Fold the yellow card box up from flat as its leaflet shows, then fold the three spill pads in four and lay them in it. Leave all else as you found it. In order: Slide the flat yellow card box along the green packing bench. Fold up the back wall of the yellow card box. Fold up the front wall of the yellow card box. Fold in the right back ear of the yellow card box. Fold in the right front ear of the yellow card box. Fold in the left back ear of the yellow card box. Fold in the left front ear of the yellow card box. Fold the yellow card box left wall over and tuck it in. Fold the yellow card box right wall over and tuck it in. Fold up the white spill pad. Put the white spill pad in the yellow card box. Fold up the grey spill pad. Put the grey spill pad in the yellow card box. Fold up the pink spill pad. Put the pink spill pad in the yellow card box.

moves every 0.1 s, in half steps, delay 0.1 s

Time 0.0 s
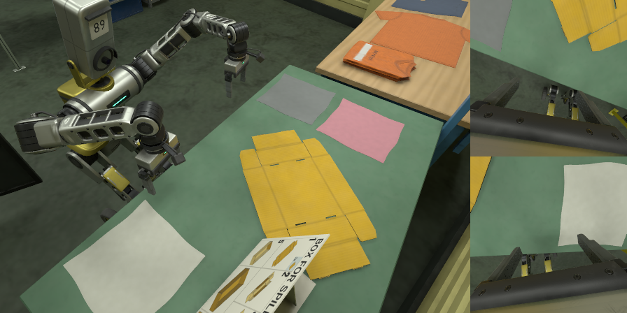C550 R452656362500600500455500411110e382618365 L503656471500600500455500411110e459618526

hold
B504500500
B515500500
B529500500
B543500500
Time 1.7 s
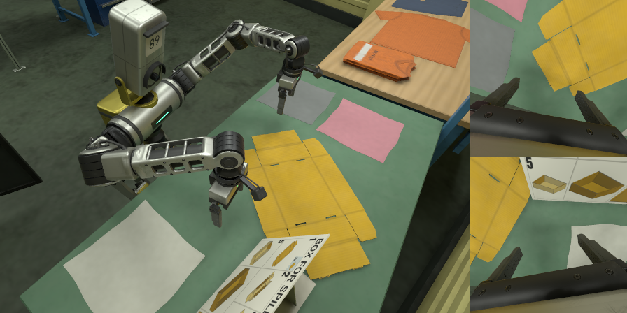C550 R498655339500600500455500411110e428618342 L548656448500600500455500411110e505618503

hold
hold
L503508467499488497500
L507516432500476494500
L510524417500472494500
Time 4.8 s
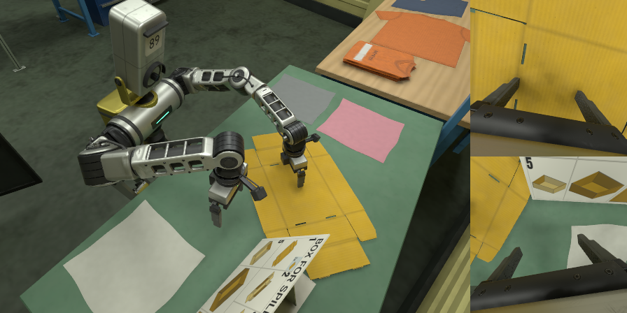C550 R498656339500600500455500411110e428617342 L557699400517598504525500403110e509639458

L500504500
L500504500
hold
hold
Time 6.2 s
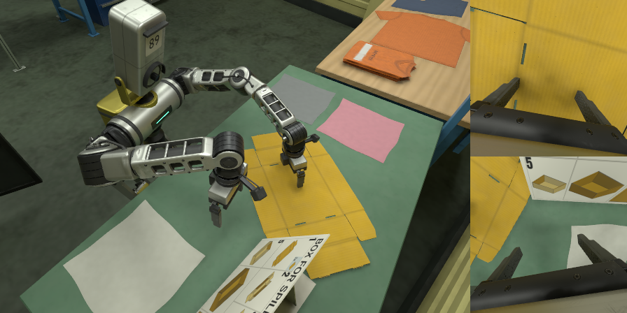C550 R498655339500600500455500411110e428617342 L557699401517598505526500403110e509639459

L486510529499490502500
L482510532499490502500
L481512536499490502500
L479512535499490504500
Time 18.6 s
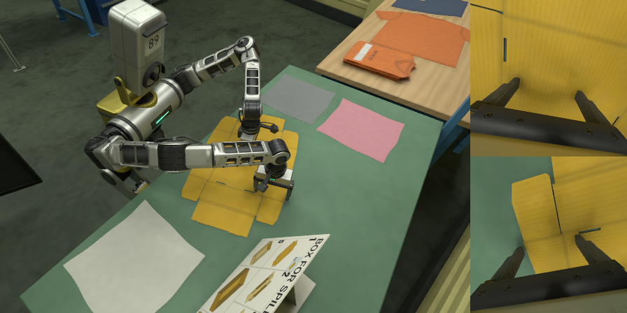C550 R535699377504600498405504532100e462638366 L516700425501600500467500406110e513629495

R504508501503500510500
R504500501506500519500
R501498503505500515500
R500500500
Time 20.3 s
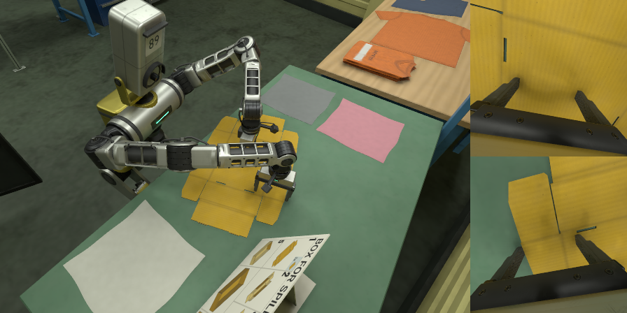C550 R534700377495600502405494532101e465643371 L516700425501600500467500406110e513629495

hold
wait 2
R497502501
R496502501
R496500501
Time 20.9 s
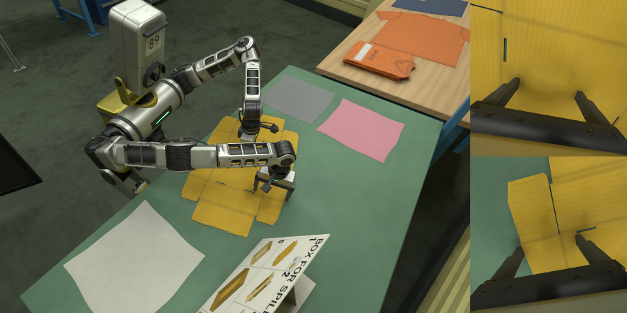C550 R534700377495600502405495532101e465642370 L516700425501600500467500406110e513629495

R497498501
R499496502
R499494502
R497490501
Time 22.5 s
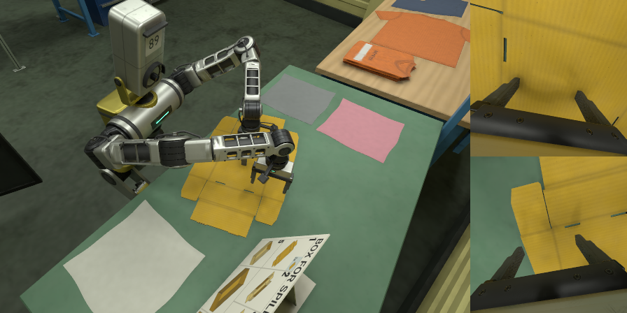C550 R530689378495600502406494532101e462636369 L516700425501600500466500406110e513629495

R500500500
hold
hold
R524508517500500500493
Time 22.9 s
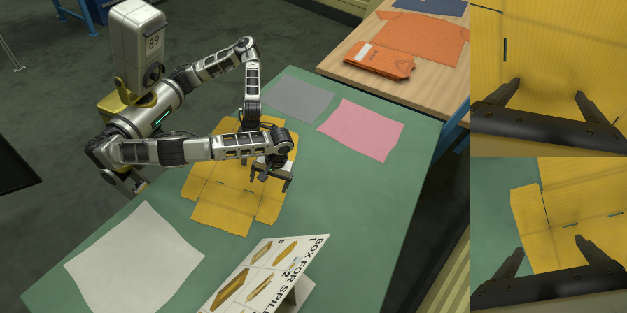C550 R530689379494600502406494532101e462635369 L516700425501600500466500406110e513629495

R544514532500500500490
R540518537
R527514525
R517510517e520558575
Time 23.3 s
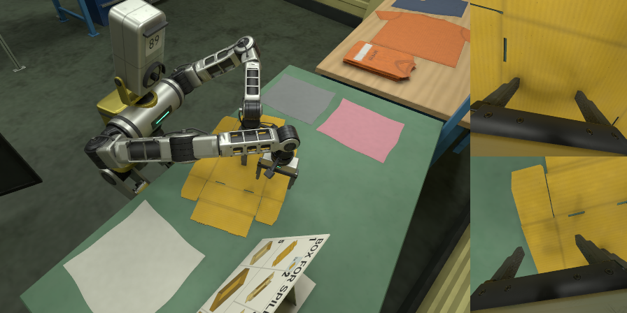C550 R536691384494600502405494532101e467643380 L516700425501600500466500406110e513629495

R508508513e511540553
hold
hold
L500524500
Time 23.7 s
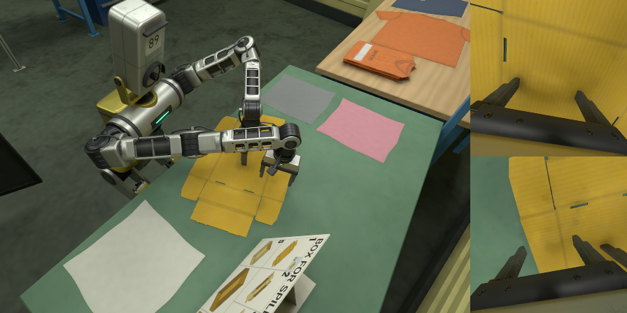C550 R538692387495600502405494532091e470651391 L516700425501600500466500406110e513629495

hold
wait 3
R503502499e493480476
R498502499e484456450
R495500502e485460452
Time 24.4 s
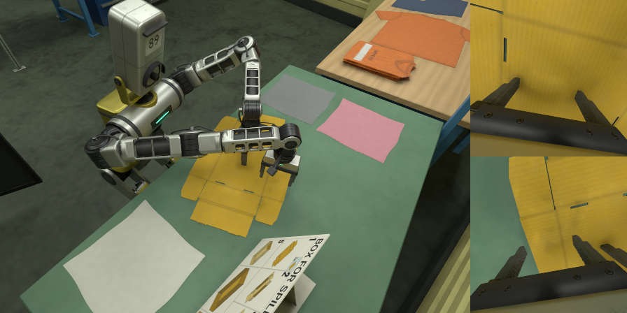C550 R538692387495600502406494532091e470649389 L516700425501600500466500406110e513629495

R493502502e487474470
R495502502
R496502501
L500522500
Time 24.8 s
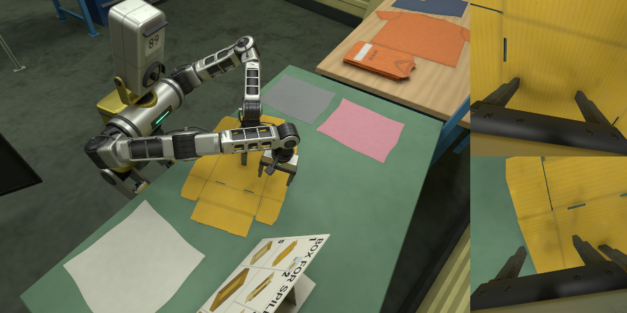C550 R536692387495600501406495532091e468643381 L516700425501600500466500406110e513629495

hold
hold
L497524501
L492526504
L483528507
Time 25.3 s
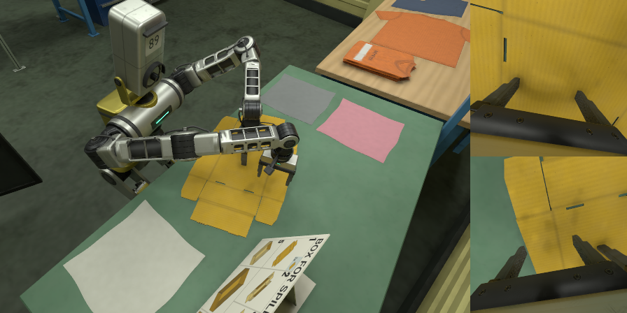C550 R536692387495600502406494532091e467642380 L516700425501600500466500406110e513629495

L471528511
L463528515
L460528516
L463528515
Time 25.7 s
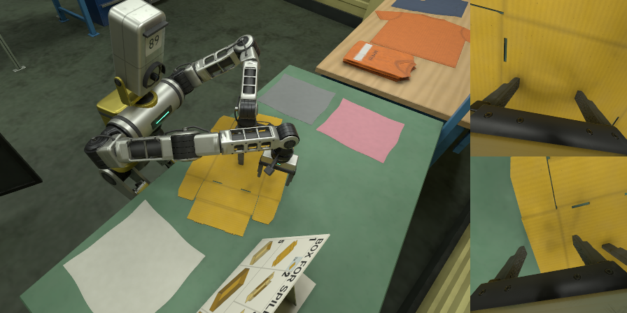C550 R536692387495600502406494532091e467642380 L512700426502600499467500406110e513628496

L470528513
L480528510
hold
hold
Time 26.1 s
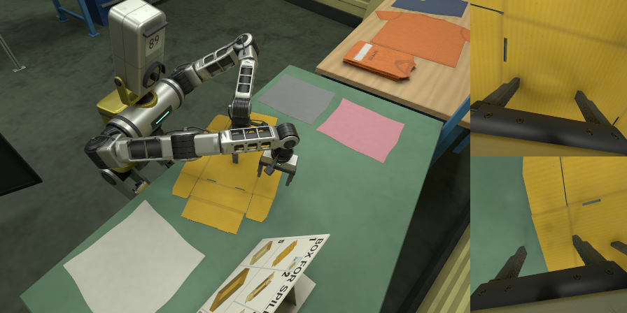C550 R536692387495600502406494532091e467642380 L508700427502600499467500406110e512628498

hold
R500510519
R499520538
R500524547
R500524547501500498500
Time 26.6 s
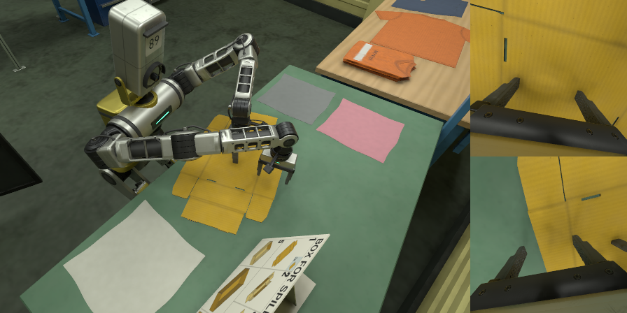C550 R536694391495600502406494532091e467642381 L508700427502600499467500406110e512628498

R500524547e502508505
R500520542
R499518527
R496512511
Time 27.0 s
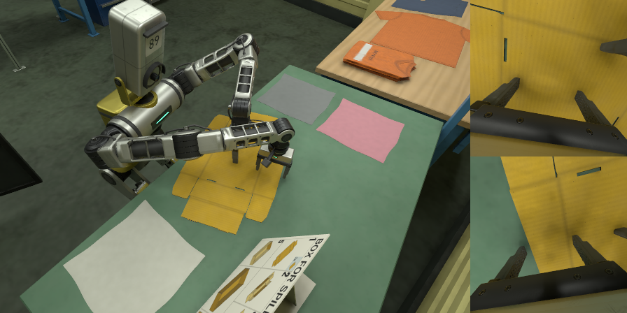C550 R536698401495600502405495532091e468643383 L508700427502600499467500406110e512628498

R497508501
hold
hold
hold
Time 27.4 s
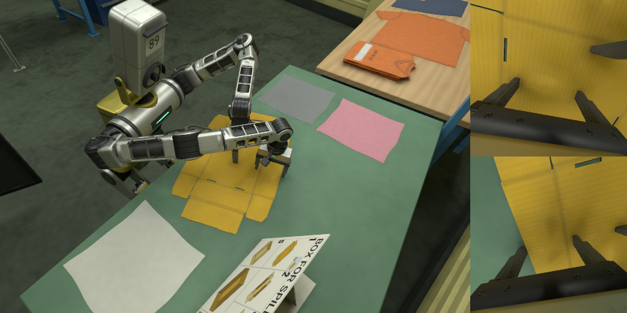C550 R535700402496600502405495532091e468643383 L508700427502600499467500406110e512628498

R498500499
R497500501
R495500502
R495500502
R495500502
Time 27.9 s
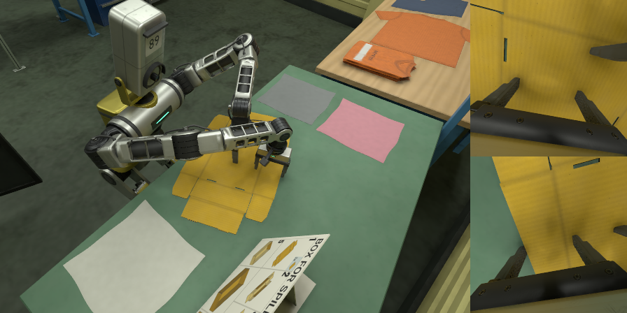C550 R534700403496600502406495532091e468642382 L508700427502600499467500406110e512628498

R495502502 L494526506
hold
hold
hold
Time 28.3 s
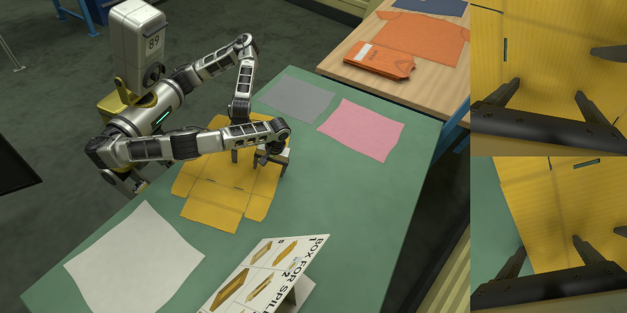C550 R533700403496600502405496532091e467641380 L507700428501600500466500406110e512628498

R497502503
R494502504
R492502504
R492504506
R492504506501498503497
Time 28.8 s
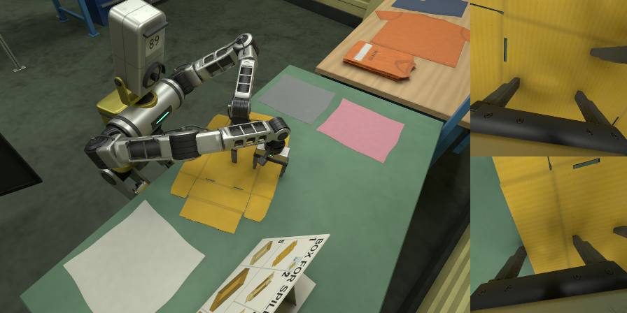C550 R533700403496600502406496533092e467640380 L507700428501600500466500406110e512628498

R490504505
hold
hold
R494504504
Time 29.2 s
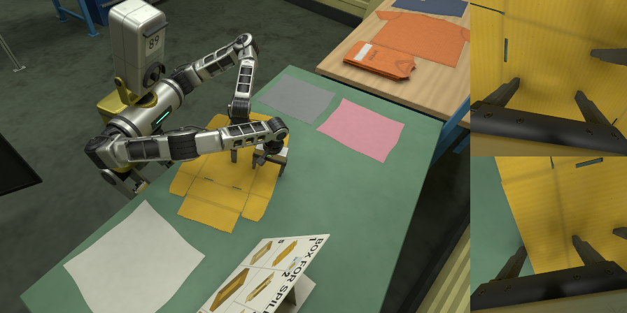C550 R532700403497600502405497532090e466640378 L506700428500600500466500406110e512628498

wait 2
R494502504
R494498504
R494496504
R494496504
R494494504
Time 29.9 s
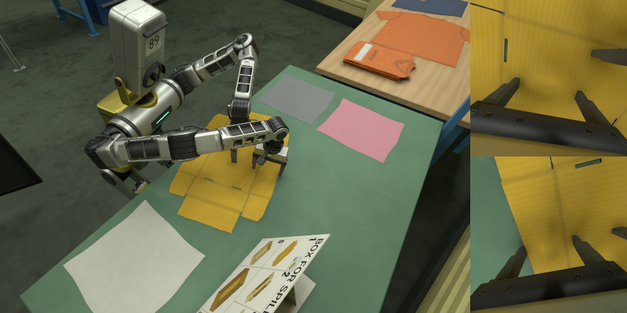C550 R532699403497600502405497532090e466639379 L506700428501600500466500406110e512628498

R494494506
R494494504
R500496500
hold
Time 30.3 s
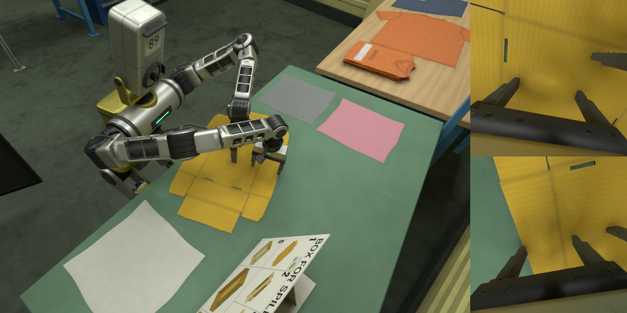C550 R531698404496600502405495532089e466639379 L506700428501600500466500406110e512628498

hold
R500502500
hold
hold
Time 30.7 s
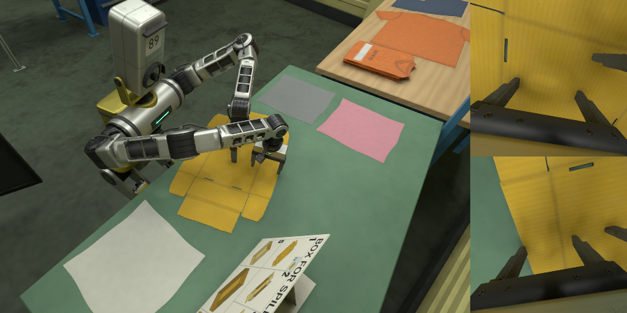C550 R531697404495600502405495532089e466638379 L506700428501600500466500406110e512628498

hold
R499500496500504500519
R496500492
R498504493
R503512497
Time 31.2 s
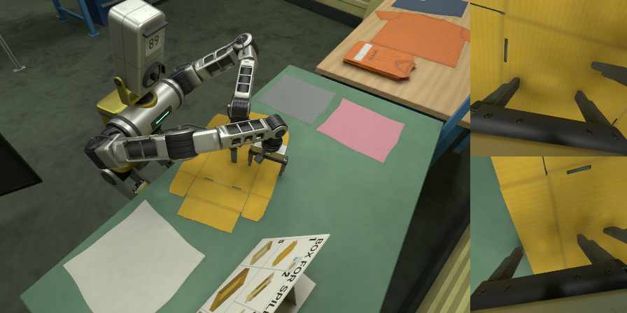C550 R530697403496600502406495533108e465638377 L506700428501600500466500406110e512628498

R505518498
R502520501
R500514500
hold
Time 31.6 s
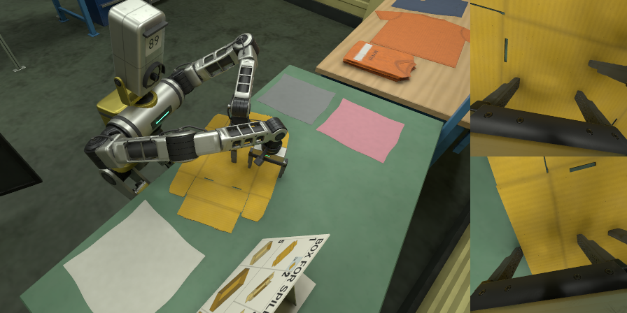C550 R530700403496600502406495533108e466639377 L506700428501600500466500406110e512628498

R501506498499502502500
hold
hold
R496506499
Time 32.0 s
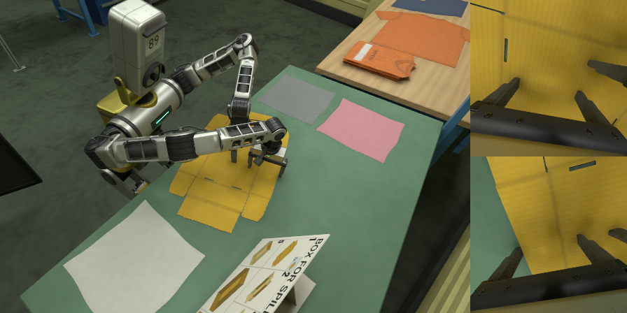C550 R530700403496600502406496534108e465639377 L506700428501600500466500406110e512628498

R494506500
R490504503
R490504503
R490504503
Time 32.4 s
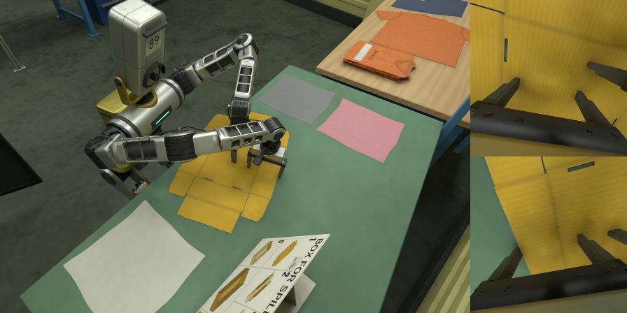C550 R530700403497600502406497534109e465638376 L506700428501600500466500406110e512628498

R490504503
hold
hold
R492492504
R490480505
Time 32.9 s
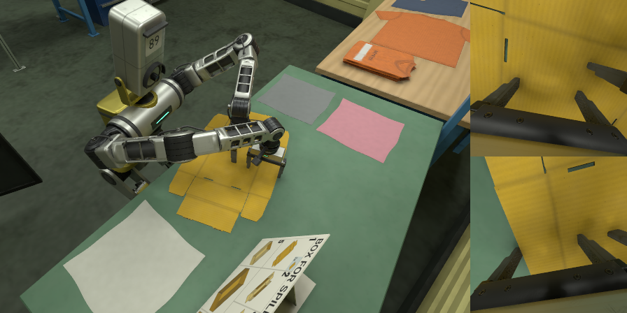C550 R529700403497600501406497534109e465637375 L506700428501600500466500406110e512628498

R489468507
R485464507
R482464509
R481468510
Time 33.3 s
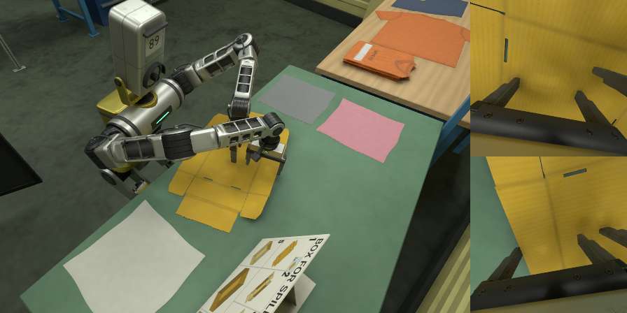C550 R528695403497600501406497535109e463634375 L506700428500600500466500406110e512628498

R485482507
hold
hold
hold
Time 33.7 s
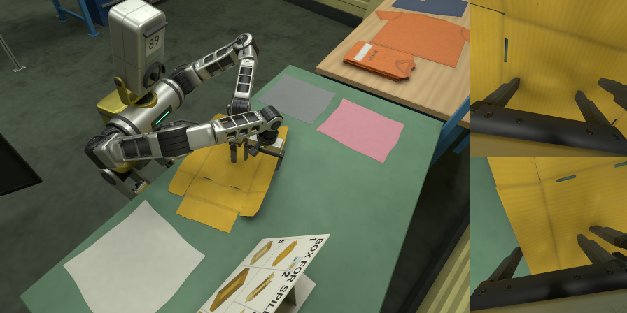C550 R526690404497600501406497535109e462632375 L506700428500600500466500406110e512628498

R494498504501498504492
R494494504501498504484
R494492506
R494494506503498503489
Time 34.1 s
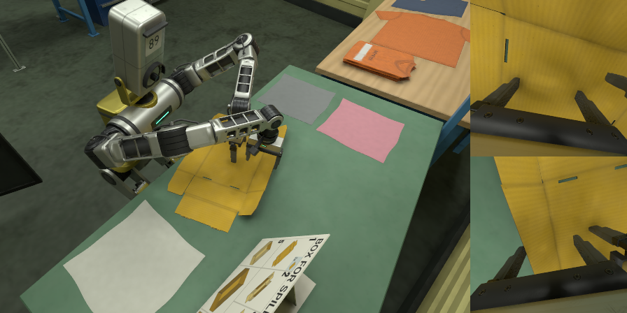C550 R526689403497600501406497534094e462631375 L506700428500600500467500406110e512628498

R495492507
R495494507501498504489
R497494508
R495498507501498504489
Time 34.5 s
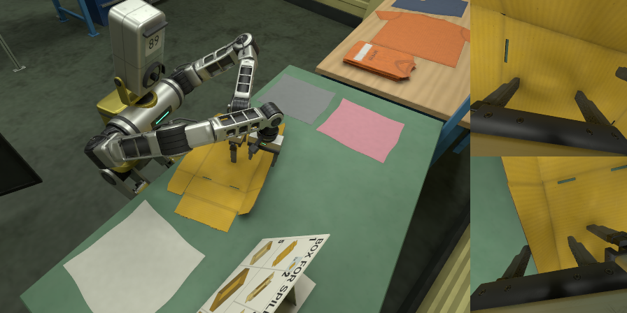C550 R526686404497600501406497535073e462630375 L506700428500600500467500406110e512628498

R496496505
R496500505
hold
hold
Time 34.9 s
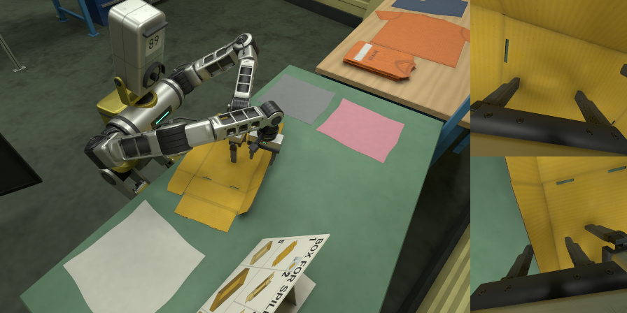C550 R526685404496600501406496534063e462630376 L506700428500600500467500406110e512628498

R499502504502498501488
hold
R498502506
hold
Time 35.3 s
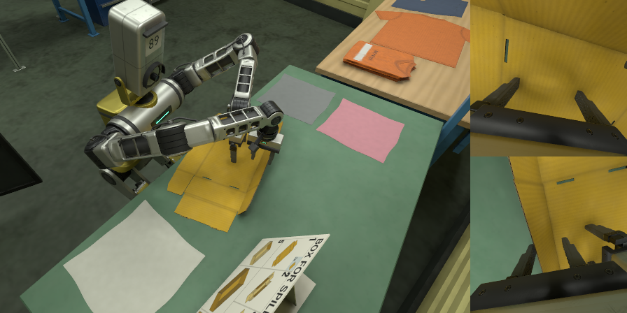C550 R526685404497600502406497534052e461630375 L506700428500600500467500406110e512628498

R499502504501500503487
hold
hold
hold
R492506499
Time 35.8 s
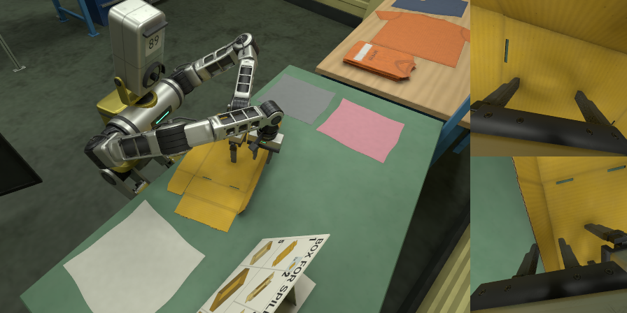C550 R526685404497600502406496535039e461630375 L506700428500600500467500406110e512628498

R482510491
R472512477
R465514460e474482453
R462516451e469482449
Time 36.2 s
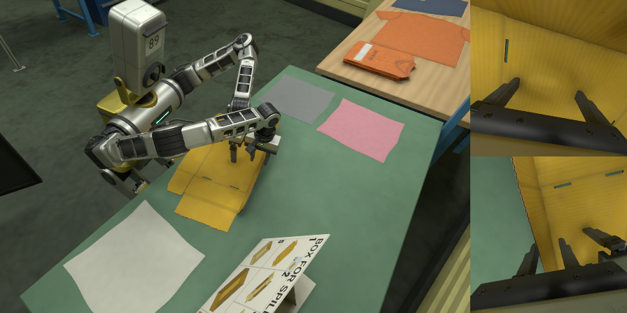C550 R523686402497600502406496534039e459628371 L506700428500600500467500406110e512628498

R461514448e467484448
R460512450
R464510458
R468508470
